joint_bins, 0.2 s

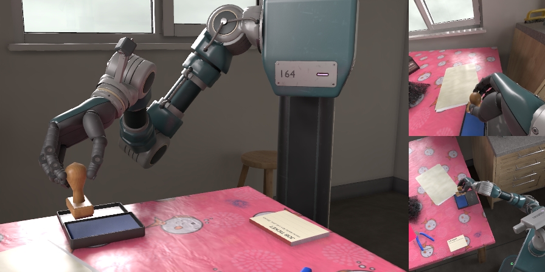R joints 19 33 -7 119 14 -81 86, 592 -247 99, 55 41 -73, 59 -81 0, 24, tips 15 27 124, 21 68 125, 4 66 125, -12 62 122, -28 64 109. Torso joints 565. Camera 1147 152 289, -92 -33 -20, -34 94 0

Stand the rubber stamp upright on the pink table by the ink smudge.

130 128 128 129 129 125 128 25 128 128 128 128 126 128 128 127 127 128 128 128 128 127 128 128
